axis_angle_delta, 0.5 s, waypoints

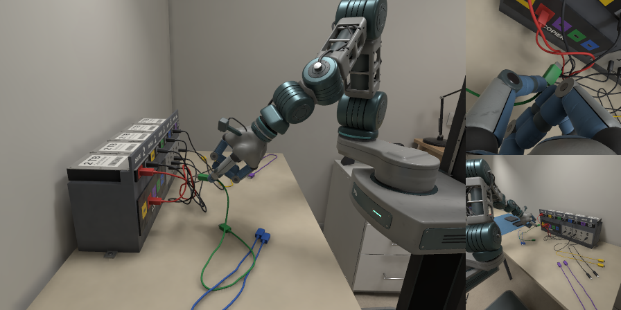R 557 -3 147, 64 -20 -74, -34 -94 -4, 0, tips 0 -7 156, -23 0 95, 0 11 155, 16 0 125. Base. Camera 574 665 434, -9 -94 -33, -100 8 3

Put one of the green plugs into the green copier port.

position: 3.5 -4.3 0.5; rotation: 0.03 -0.04 1.00 15.8; thumb: 0.0 1.0 -0.6; index: -0.1 0.0 0.3; middle: 0.0 -1.3 -0.8; ring: 0.4 0.0 -0.5
base: 0.0 0.0 0.0
